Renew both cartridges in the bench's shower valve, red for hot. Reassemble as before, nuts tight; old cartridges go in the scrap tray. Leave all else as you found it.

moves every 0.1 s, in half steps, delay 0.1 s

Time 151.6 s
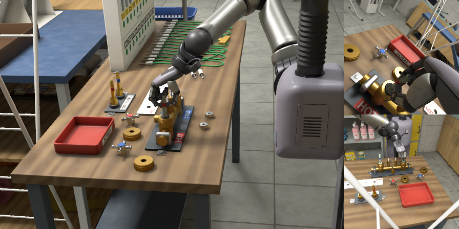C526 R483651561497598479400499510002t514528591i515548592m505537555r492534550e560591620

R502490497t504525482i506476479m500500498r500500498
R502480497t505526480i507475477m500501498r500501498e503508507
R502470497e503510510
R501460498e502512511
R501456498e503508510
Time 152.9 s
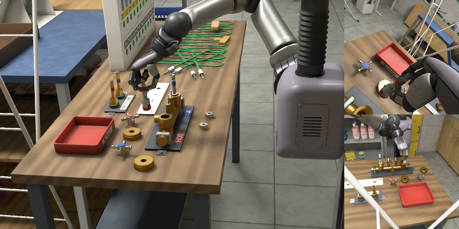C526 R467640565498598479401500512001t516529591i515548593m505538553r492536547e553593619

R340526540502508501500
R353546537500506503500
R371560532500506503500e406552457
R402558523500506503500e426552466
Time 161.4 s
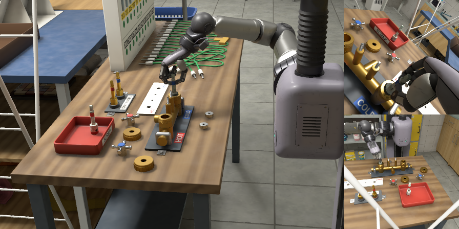C526 R490650598500598479400500501000t514530591i515549593m505537554r492534549e578630637

R501454496
R491456491t505525479i507475477r500501499
R482460484
R461474469501502498500
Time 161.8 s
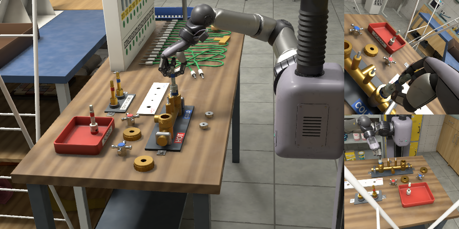C526 R490643597499598479400499501001t514530591i515549593m505537553r492535547e577627637

R436486456500504500500
R410494440500504500500
R392500427500504500500e402416459
R381502419500504500500e387420445
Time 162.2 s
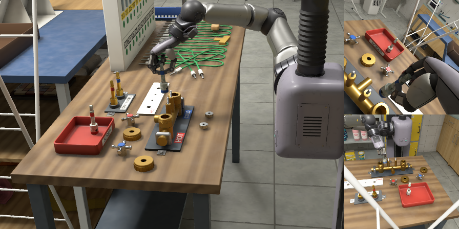C526 R481639591499598479400500502001t515530591i515549593m505537553r492536547e569615634

R376502413500506500500e379434432
R374502412499506502500
R376504413499506502500
R374514414499506502500
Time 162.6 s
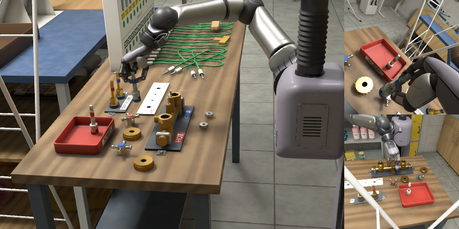C526 R460640577500598479400501505001t515530591i515549593m505537553r492536547e548602623

R378528417
R392548424500504503500
R408560436500504503500
R434556455e438532446
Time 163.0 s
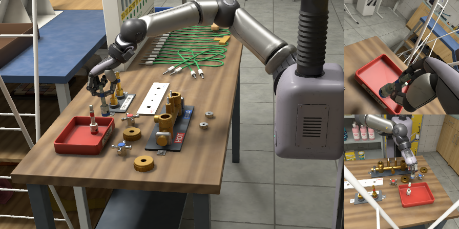C526 R439644563499598479400501508001t515530591i515549593m505537553r492536547e529600607

R457542471e457528464
R479522485e477518484
R493508493
hold
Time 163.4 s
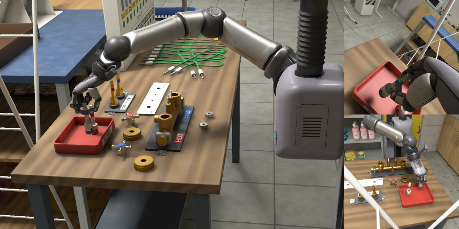C526 R430652557498598479400500509001t515530591i515549593m505537553r492536547e521604600

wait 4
R503496500
hold
hold
R501504498500502500500
R501514498
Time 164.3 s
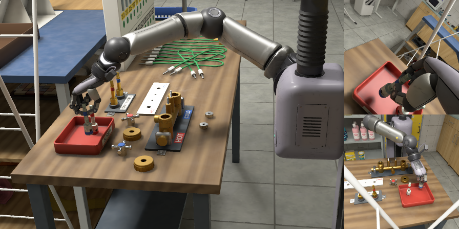C526 R429652557498598479400500509001t515530591i515549593m505537553r492536547e520605600

R501532498
R501544498
R503544500
R502534497
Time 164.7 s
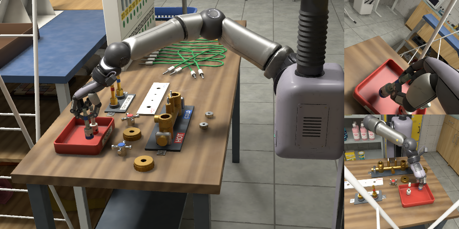C526 R429658557498598479400500510001t515530591i515549593m505537553r492536547e520606600

R504520498
R502510497t502520486i505479484
R501504498t501508496i502492496
Rt500499500i500501500
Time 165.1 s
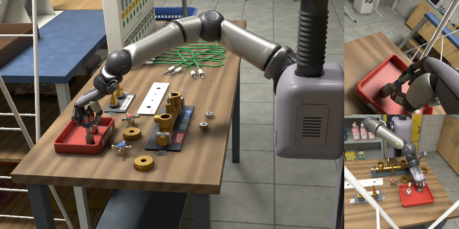C526 R429662557498598479400500510001t515530591i515549593m505537553r492536547e519607600

R501502498501498498500t500498500i499502500
Rt500496500i499504500
R501500498t500496500i499504500
Rt499490500i499509499m500499504r500499504
